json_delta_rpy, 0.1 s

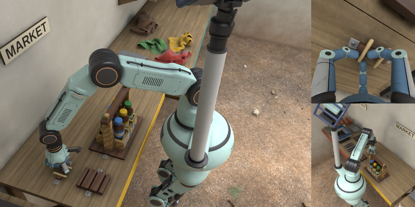R 482 295 14, -1 -4 -100, 6 100 -4, 23, tips 0 -19 132, 17 9 131, -17 10 132. Base. Camera -21 805 1041, 15 -71 -69, -96 -28 8

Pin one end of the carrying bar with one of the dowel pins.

{"arm": {"grip": 0.13, "thumb": {"thumb_x": 0.0, "thumb_y": 4.2, "thumb_z": 0.3}, "index": {"index_x": -3.4, "index_y": -1.6, "index_z": 0.5}, "middle": {"middle_x": 3.9, "middle_y": -2.2, "middle_z": 0.2}}}
